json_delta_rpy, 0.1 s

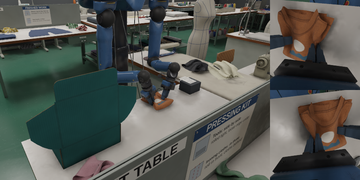R 366 -53 20, 2 35 -94, 0 94 35, 8. L 368 57 19, 2 -35 -94, 1 94 -35, 7. Base. Camera 1221 -876 724, -70 55 -46, 61 79 3

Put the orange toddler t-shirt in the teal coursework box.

{"right": {"position": {"x": 0.3, "y": -0.1, "z": 2.7}, "grip": 0.08}, "left": {"position": {"x": 0.2, "y": 0.3, "z": 2.9}}}
